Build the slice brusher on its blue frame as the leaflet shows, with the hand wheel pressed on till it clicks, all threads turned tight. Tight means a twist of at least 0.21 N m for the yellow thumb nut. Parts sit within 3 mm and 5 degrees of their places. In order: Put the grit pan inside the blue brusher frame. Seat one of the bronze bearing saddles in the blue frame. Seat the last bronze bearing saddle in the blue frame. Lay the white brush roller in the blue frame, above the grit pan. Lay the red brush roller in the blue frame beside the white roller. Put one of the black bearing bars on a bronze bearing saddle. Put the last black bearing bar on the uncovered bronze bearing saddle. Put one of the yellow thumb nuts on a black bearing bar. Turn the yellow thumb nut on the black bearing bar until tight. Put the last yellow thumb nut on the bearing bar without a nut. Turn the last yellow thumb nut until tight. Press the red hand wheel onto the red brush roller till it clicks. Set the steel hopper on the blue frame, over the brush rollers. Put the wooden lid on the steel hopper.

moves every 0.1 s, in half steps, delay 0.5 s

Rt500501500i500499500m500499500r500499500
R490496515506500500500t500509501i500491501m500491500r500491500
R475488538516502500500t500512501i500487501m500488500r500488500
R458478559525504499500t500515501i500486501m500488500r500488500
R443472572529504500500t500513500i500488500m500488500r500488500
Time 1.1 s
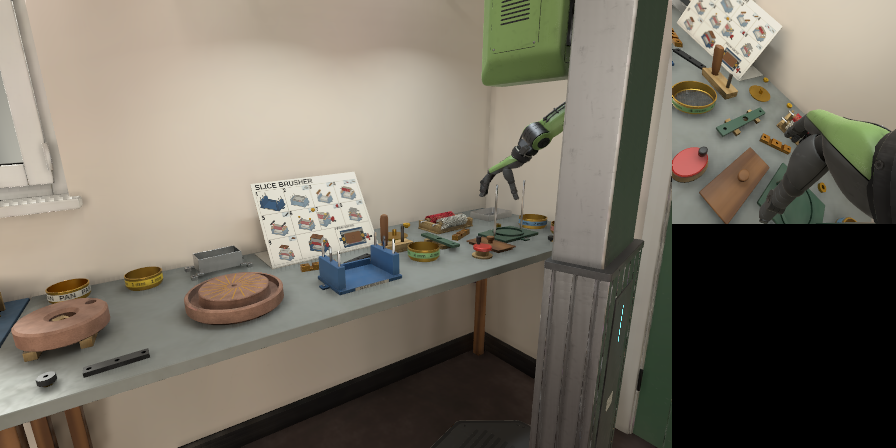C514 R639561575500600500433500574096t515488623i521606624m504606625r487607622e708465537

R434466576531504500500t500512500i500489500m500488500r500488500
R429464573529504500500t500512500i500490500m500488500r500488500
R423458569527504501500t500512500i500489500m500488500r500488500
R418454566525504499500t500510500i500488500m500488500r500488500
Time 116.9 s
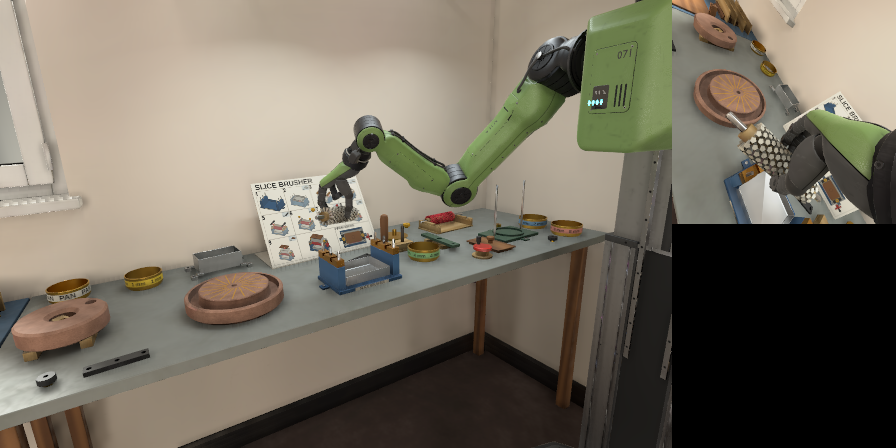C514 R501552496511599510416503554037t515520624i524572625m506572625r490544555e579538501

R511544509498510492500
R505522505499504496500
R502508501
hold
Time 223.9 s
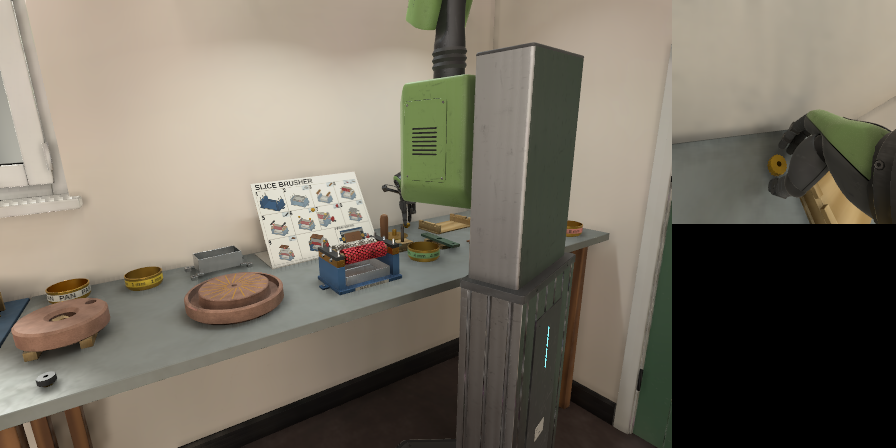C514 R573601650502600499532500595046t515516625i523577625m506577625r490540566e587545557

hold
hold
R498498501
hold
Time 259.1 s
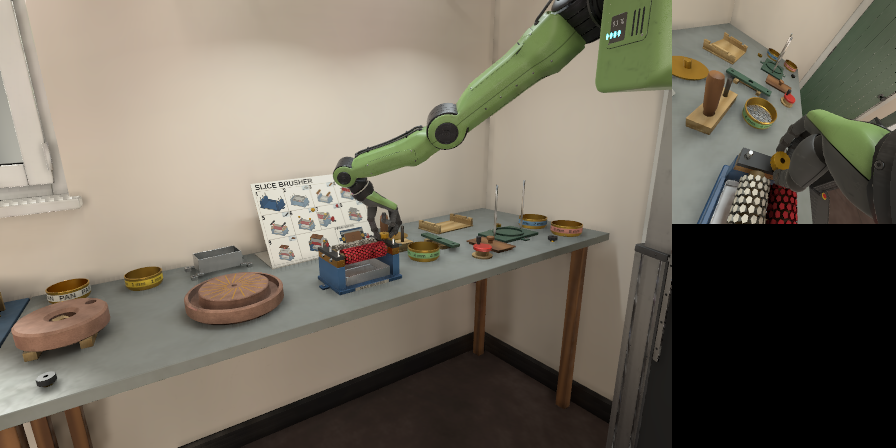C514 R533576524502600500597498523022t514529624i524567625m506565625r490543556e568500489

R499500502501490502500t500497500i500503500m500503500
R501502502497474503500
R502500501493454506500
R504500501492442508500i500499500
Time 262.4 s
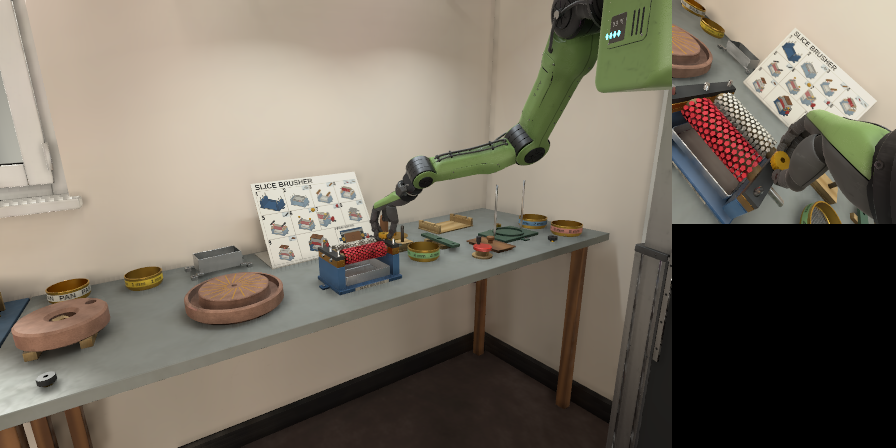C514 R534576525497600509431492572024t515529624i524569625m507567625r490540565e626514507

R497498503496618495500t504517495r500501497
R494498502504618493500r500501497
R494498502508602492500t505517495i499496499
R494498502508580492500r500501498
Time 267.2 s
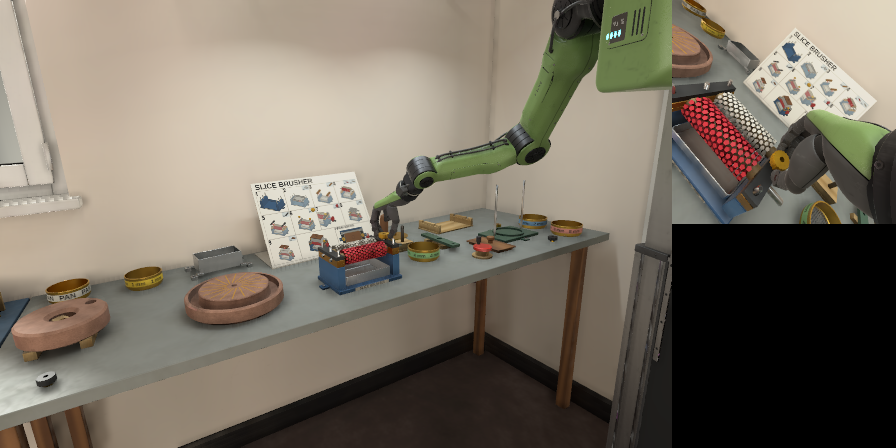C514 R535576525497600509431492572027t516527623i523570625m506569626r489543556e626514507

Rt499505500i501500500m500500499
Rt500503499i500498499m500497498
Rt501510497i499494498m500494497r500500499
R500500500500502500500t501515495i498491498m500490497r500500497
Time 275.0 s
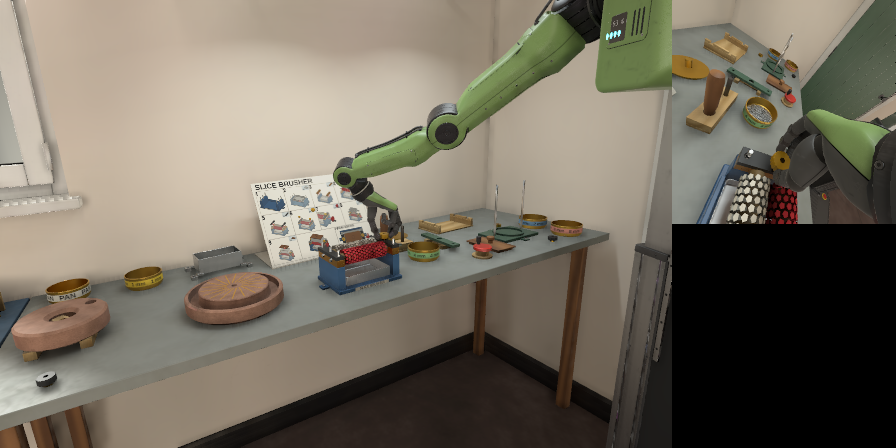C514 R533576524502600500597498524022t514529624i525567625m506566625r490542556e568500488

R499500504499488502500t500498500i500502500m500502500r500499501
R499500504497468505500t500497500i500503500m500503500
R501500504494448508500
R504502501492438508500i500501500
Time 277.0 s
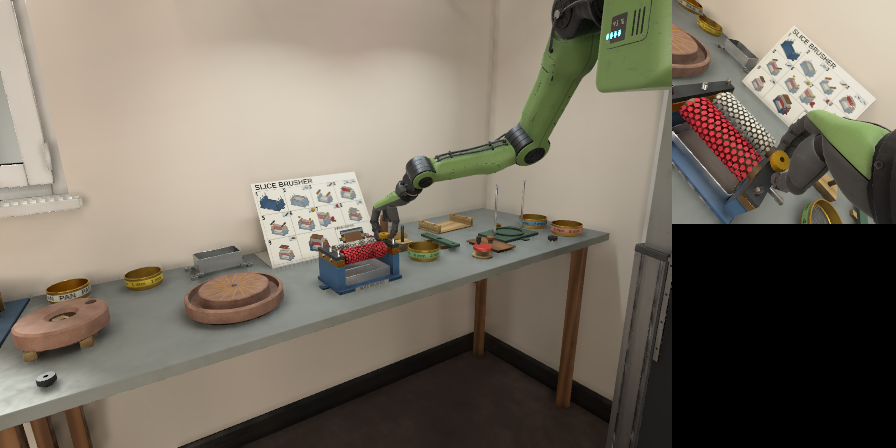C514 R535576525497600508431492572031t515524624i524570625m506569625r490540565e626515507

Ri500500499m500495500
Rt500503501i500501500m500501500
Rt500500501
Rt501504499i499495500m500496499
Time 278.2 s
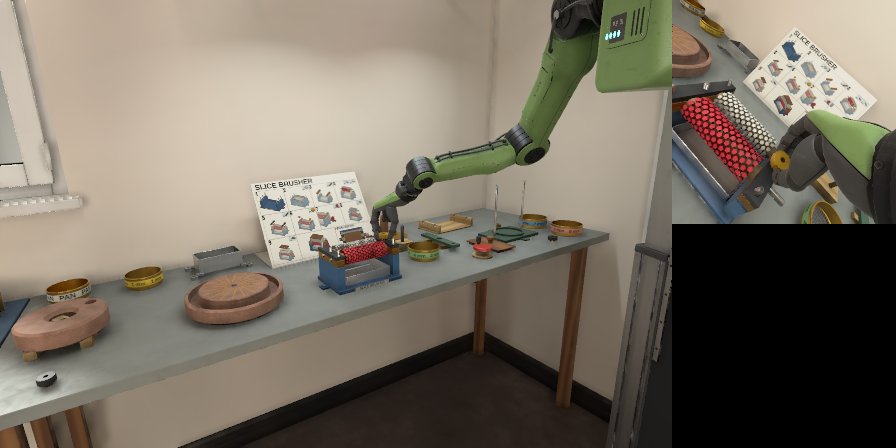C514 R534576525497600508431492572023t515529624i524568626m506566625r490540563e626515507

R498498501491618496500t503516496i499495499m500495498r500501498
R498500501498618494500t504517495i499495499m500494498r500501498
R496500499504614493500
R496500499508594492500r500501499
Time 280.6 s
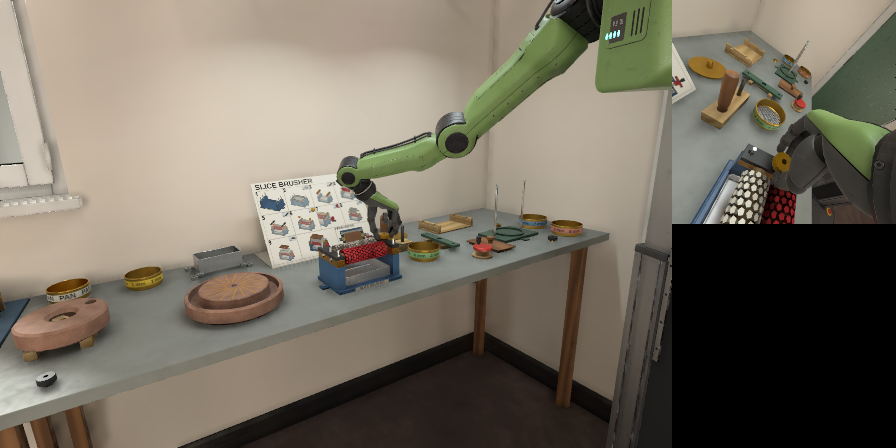C514 R533576525498600498589502546028t514526624i524569625m506569626r490543556e581510490

R501500496511386503500
R501500496518386504500t499502499
R501502496524386504500
R500502494524400504500t500501500
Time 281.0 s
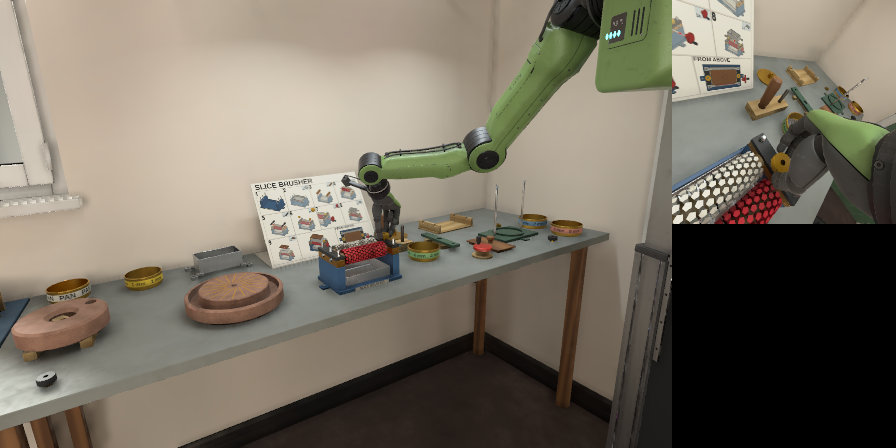C514 R534576525496600491541510591029t514525624i524569625m507569625r490543556e601518496

R500502494516440504500
Rt500499500
Ri499499499
R498500501500500500500
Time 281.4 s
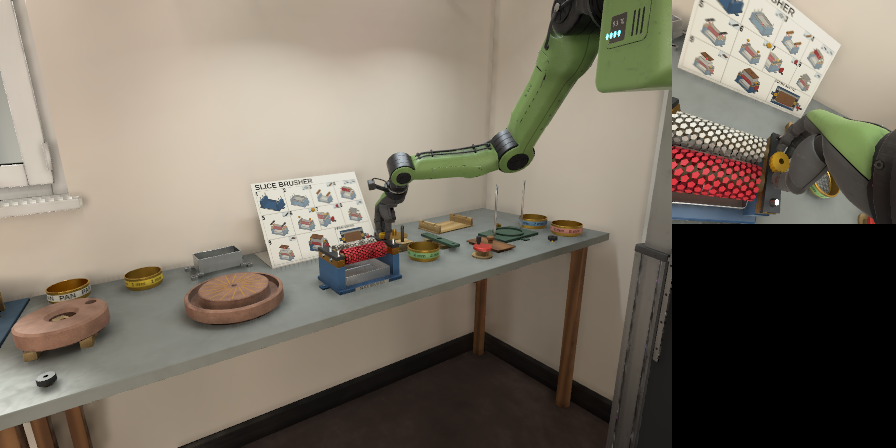C514 R534576525500600497471503596028t514526624i524569625m507569625r490543556e616518502

R500500500
Rm499500500
Rt501502501i500501500m499494500r500498510
hold
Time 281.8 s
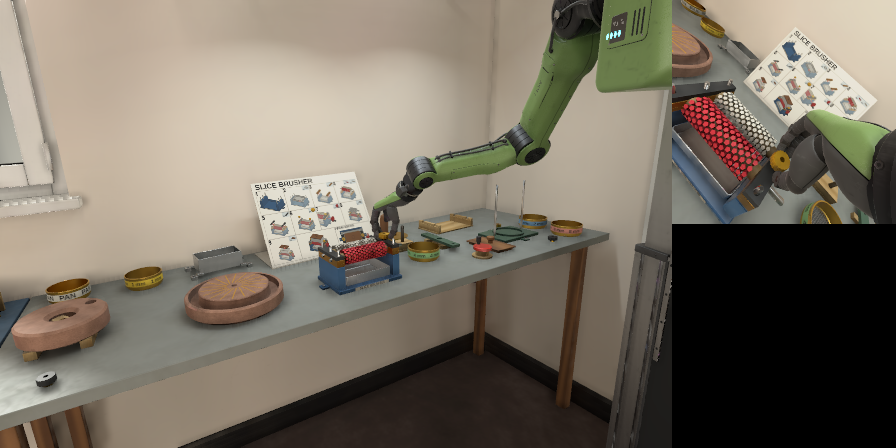C514 R535576525497600508431492572028t514527623i524570626m507569625r490543556e626515507

Ri500501501m500497500
Rt501503500i500502500m500500499
Rt501501500i500501500m500497499
Rt501507498i500497499m500493497r500500499
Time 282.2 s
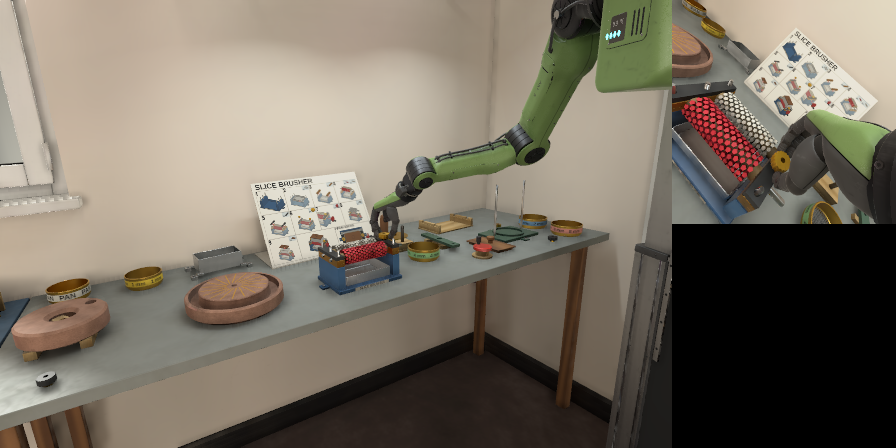C514 R534576525497600508431492572028t514526623i523569625m506569626r490543556e626515507

Rt501511497i500494499m500491497r500500497
Rt501509497i500495499
R500498500496514499500t500508498i500497500r500500497
R499498502485556498500t500510498r500500497
R497498503476596496500
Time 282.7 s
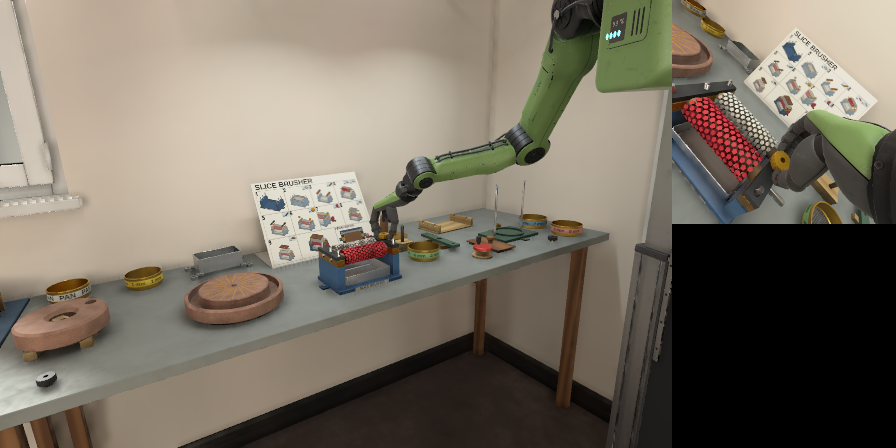C514 R534576525497600508431492572026t515528624i523571625m506567626r490541566e626515507

R496498501476614496500i499497499r500500497
R498498501481618497500t502512496i499497499
R499498502487618497500t503514496i499496499m500492498r500501497
R498498501495618497500t503516495
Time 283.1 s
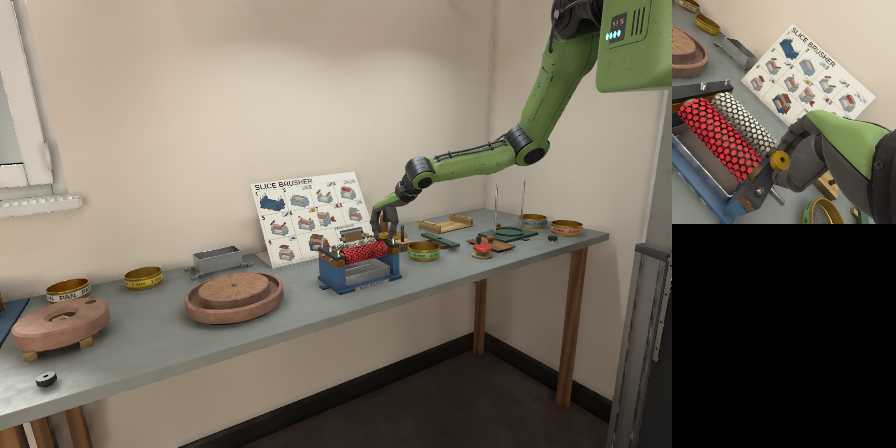C514 R535576525498600506437494577023t515529624i524569625m506565625r490541562e626515507

R496498501500618494500t503517495r500501498
R496500499506610492500r500501498
R494500500508586492500
R494500502508566492500
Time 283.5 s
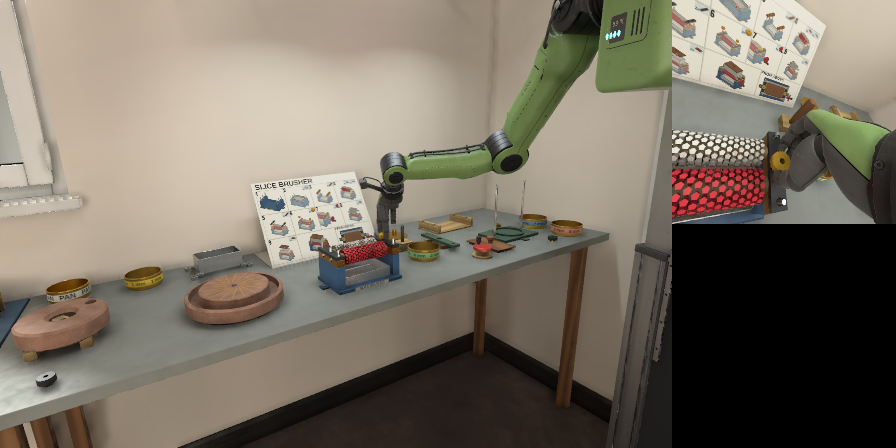C514 R534576525498600492512509599023t514528624i523568625m506564625r490541559e609518499

R495500504506556492500
R495500504507552494500
R497500503505536496500
hold
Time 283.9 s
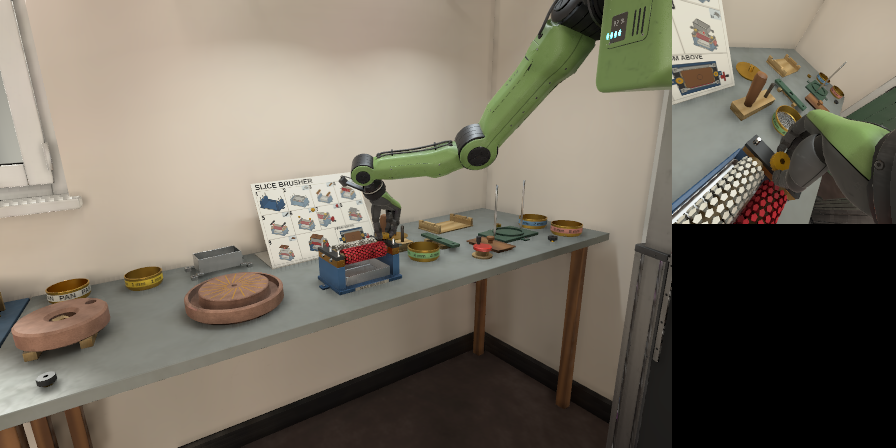C514 R534576524497600496582504556022t514529624i523568625m506565625r490542556e583512491

Ri499494498m499490496r500501500
hold
Rt502512497i499496499m500492497
R499500504500498500500t501505499i500499500m501497499
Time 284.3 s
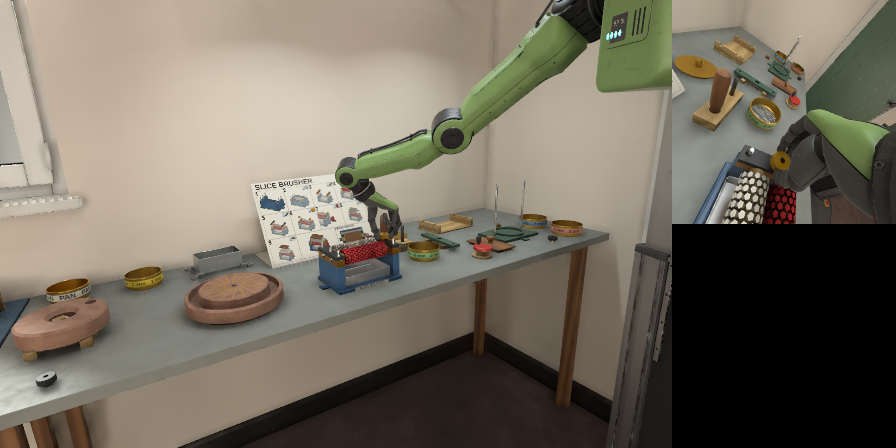C514 R533576524502600501597498524022t514530624i523568625m506565626r490543556e569501488

R499500504500496500500t500499500i500501500m501501500r500499500
R499500504501492502500t500498500i500502500m500502500
R499500504499488502500t500498500i500503500m500503500
R501500504497470505500t500498500
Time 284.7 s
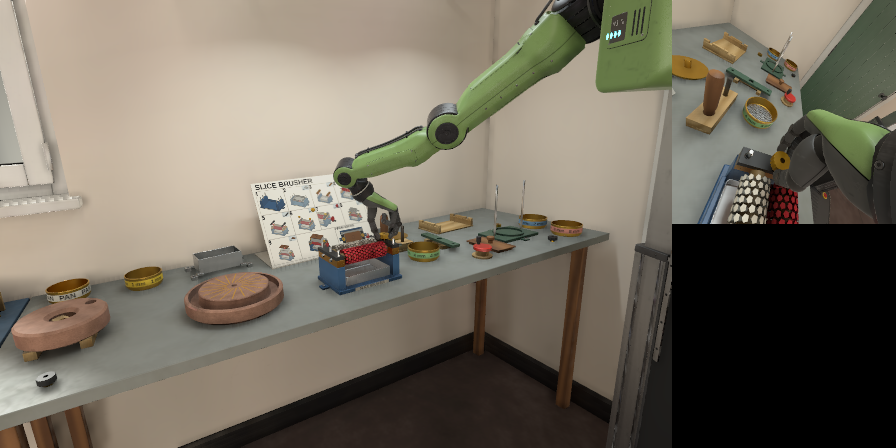C514 R533576524502600501597498523022t514529624i523568625m506565626r490543556e568500488

R503500503494450508500i500499500
R504502501492438508500i500497500
R504500501492430508500
R502500501492410508500t500499500m500501500
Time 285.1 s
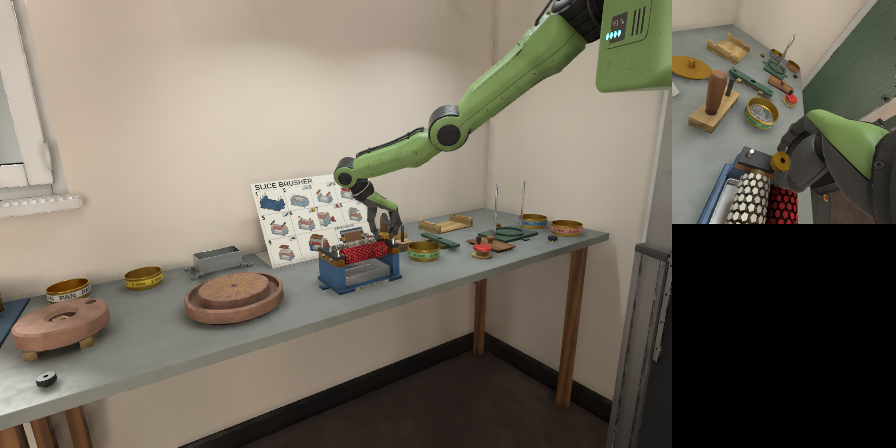C514 R533576524501600501596499527026t514527624i523570625m506567626r490543556e569501489

R502500499494394508500m500502500r500499502
R501500498500386506500
R501498498505386505500
R501500496513386503500t501500500i500501500r500499504
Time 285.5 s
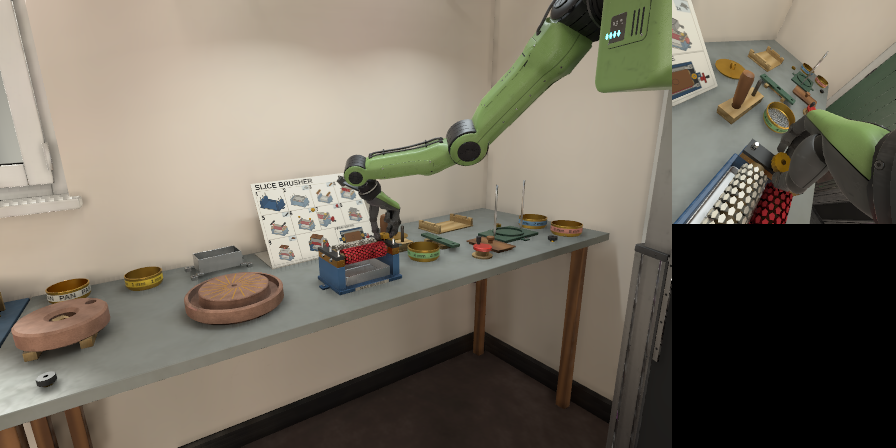C514 R534576525496600495577506564028t514526624i523569625m506569626r490542556e586513492

R499500496519386501500m500499499r500499505
R501502496523386502500t501499500r500499505
R502502493524404504500
R503502495514446505500r500500503
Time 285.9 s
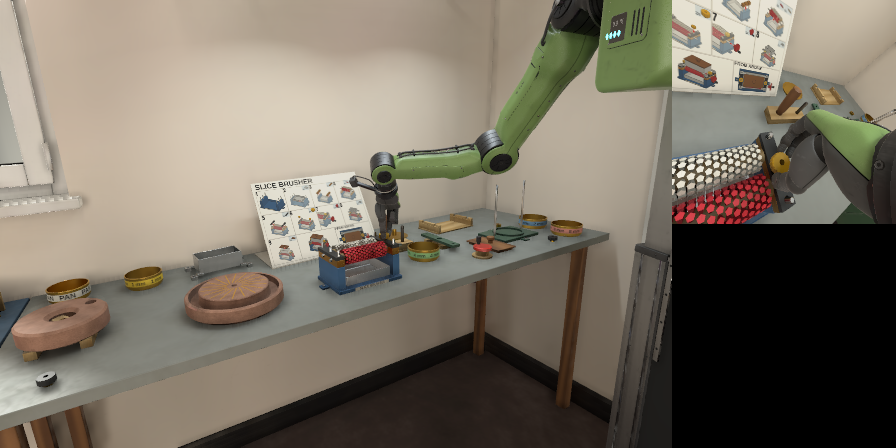C514 R534576525498600491519509598030t514525624i523568625m506571626r490542557e602518496

Ri500499500r500500502
Rr500500501
R498500499500500500500
R499500498
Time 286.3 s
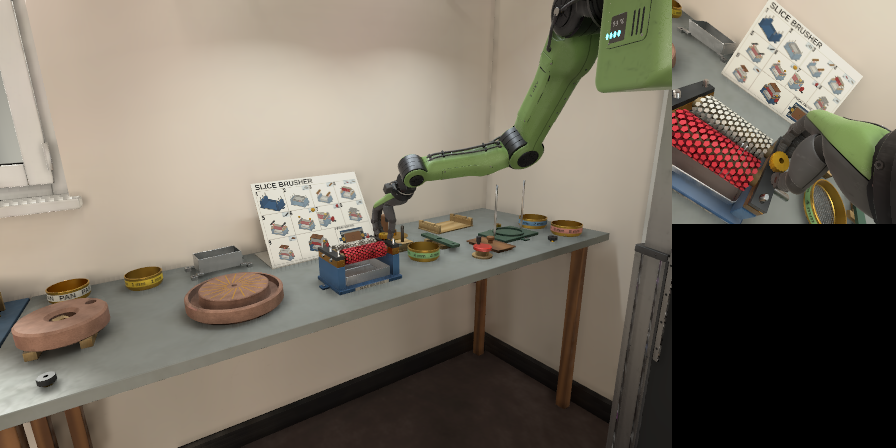C514 R535576525499600505442496581031t515524624i523570625m506570625r490540563e621516504

hold
Rt500504500i500499500m500496500r500500501
Ri500501500
Rt500504500m500496500
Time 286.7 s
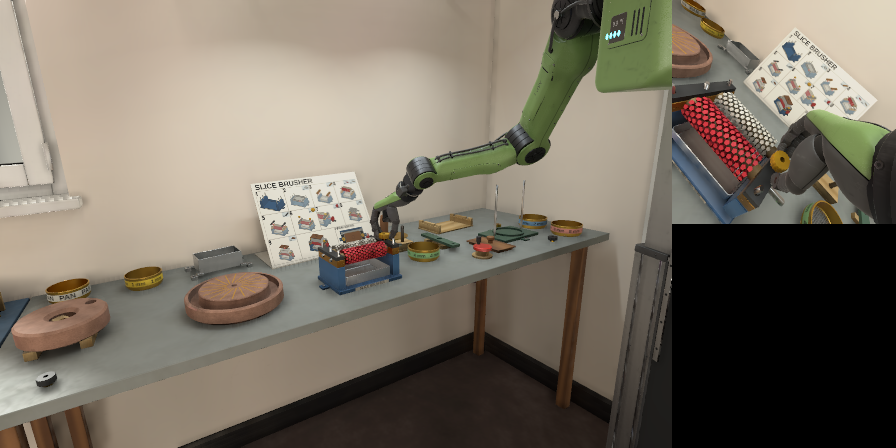C514 R534576524497600508431492572031t515524624i524570625m506570625r490540565e627514507

Rt500504500m500501500
hold
Rt500501500
Rt500503499i500498500m500496499
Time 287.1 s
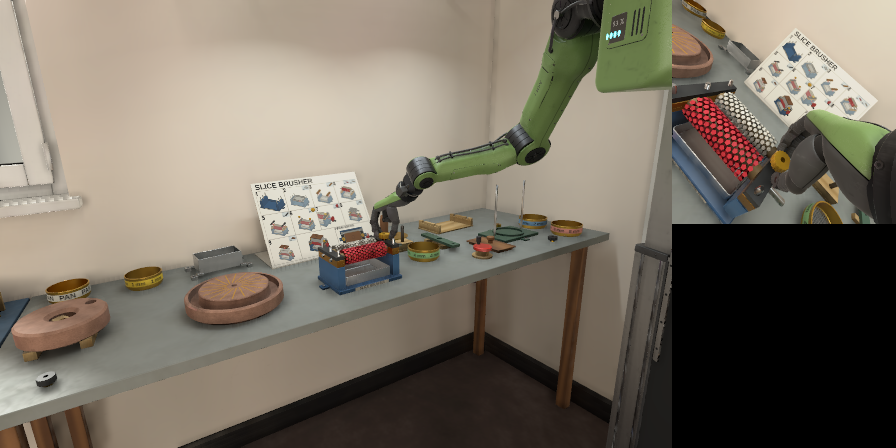C514 R534576524497600508431492572029t515526624i524570625m506568625r490540565e626515507

Rt501508498i500496500m500494499r500500497
Rt501511497i499495499m500493498
Ri499495499r500500497
R500500500496518499500t501511497i499495499m500493498r500500497
R497500503484560496500
R497500505476598496500r500500497
R497500503476616496500m499495499r500501497
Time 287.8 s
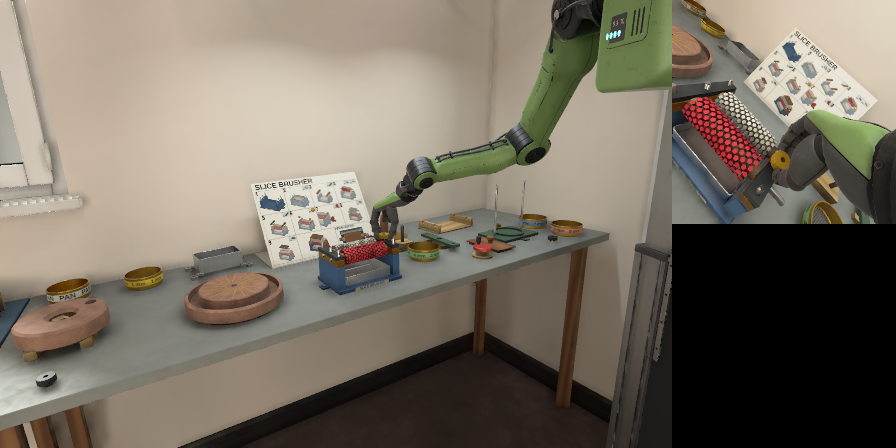C514 R535576524497600508431492572024t515530624i524570625m506567625r490540564e627515507

R499500502481618497500t501514496m499495498
R499500502487618497500t501516495i500495499m500494498r500501498
R499500502495618495500t502517495i500494499r500501498
R499500502502618493500
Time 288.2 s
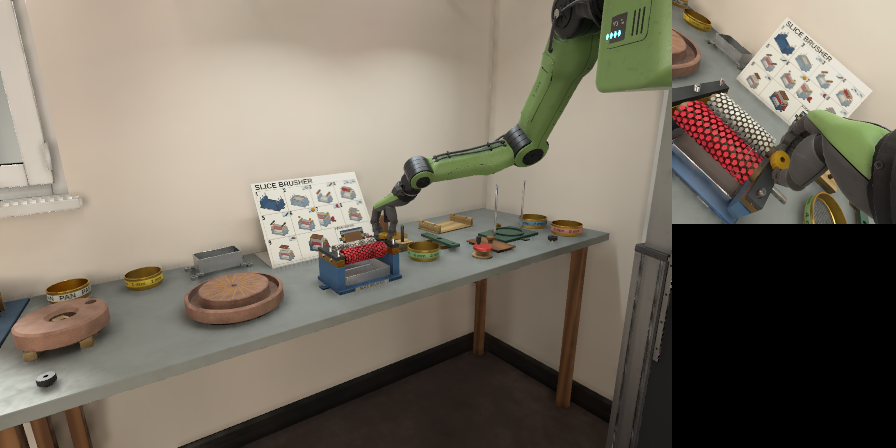C514 R534576524499600501453498588023t515530624i523569625m507566625r490540561e618517503

R496500501506608492500i499496499r500501499
R496498501508584492500r500501499
R496500501508564492500
R497500503506556492500
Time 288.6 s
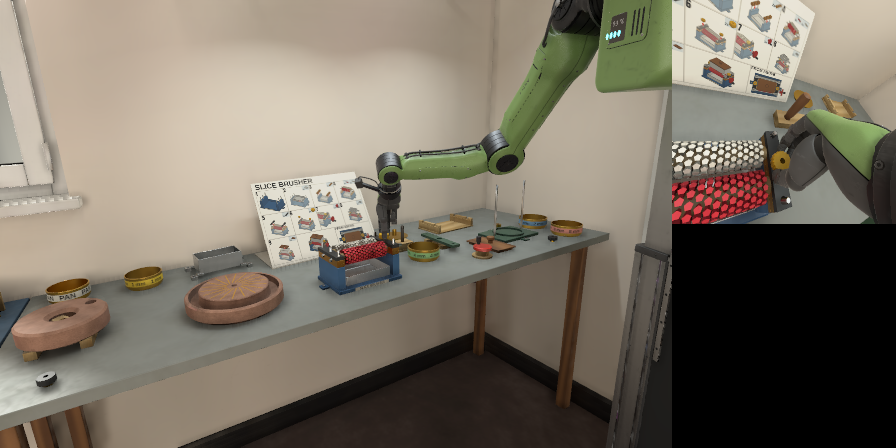C514 R534576524496599491534510594022t514529624i524568625m506565624r490541557e598517495

R499500502507550494500
R501500502503532497500
hold
R501500504500502500500t505516495i499494498m499492497
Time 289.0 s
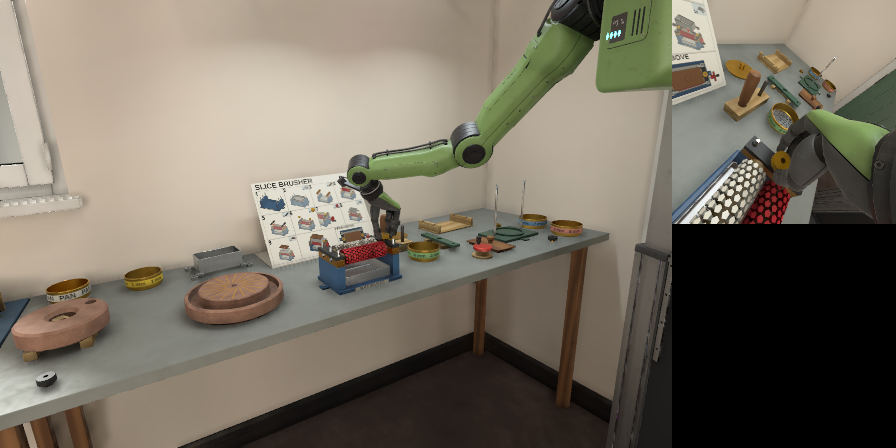C514 R533576524498600497586503551022t514530624i524568625m507566625r490543556e579509490

hold
hold
R501500504500498500500t503512496i499496499m500494498
R501500504500496500500t501504499i500498500m500498500
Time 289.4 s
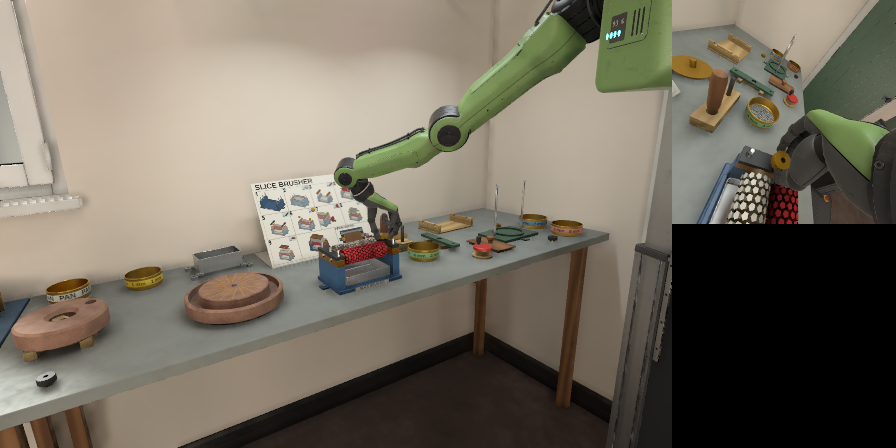C514 R533576524502600501597498524022t513530624i524568625m507567625r490543556e568500488

R501500504500492500500t500499500i500501500m500501500
R501500504499486502500t500498500i500502500m500502500
R501500504497468505500t500498500i500503500m500503500
R502500501494450508500i500501500
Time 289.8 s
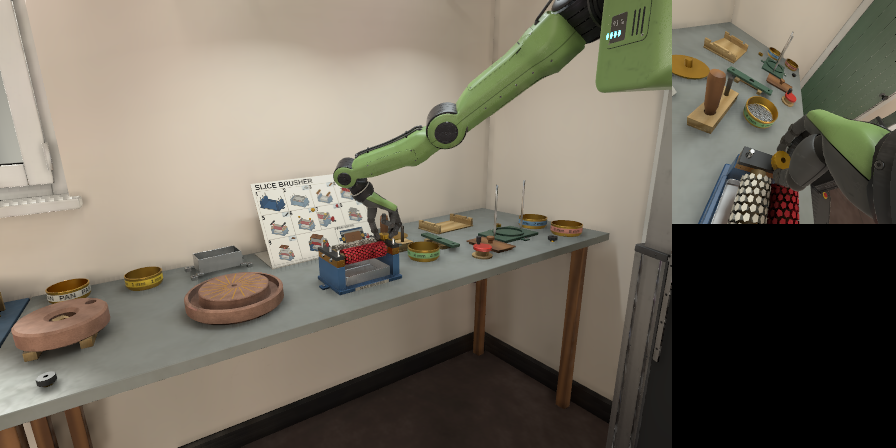C514 R533576524501600501597499523022t514530624i524568625m506566625r490543556e568500488

R504500499492438508500i500498500
R506500500492428508500i500497500m500499500
R504500501492408508500
R502500499496392507500
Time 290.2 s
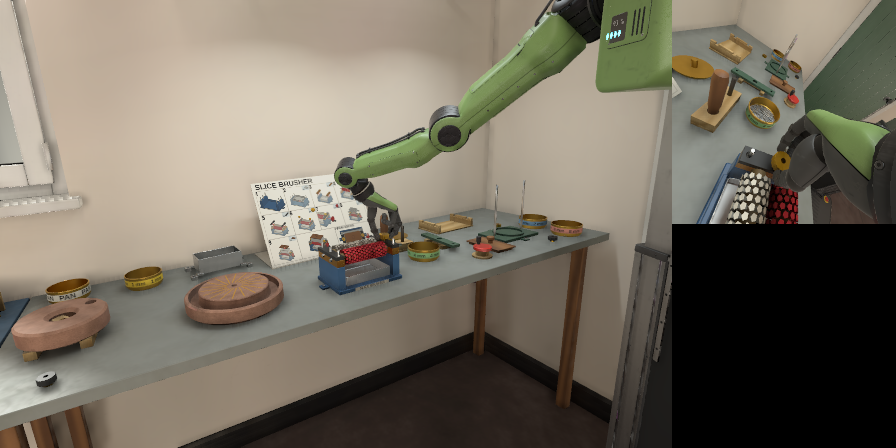C514 R533576525501600500596499528026t514528624i524569625m506568625r490543556e571503489

R502500499500386506500
R501500498507386504500
R499500496513386503500t499502500
R499500496519386501500
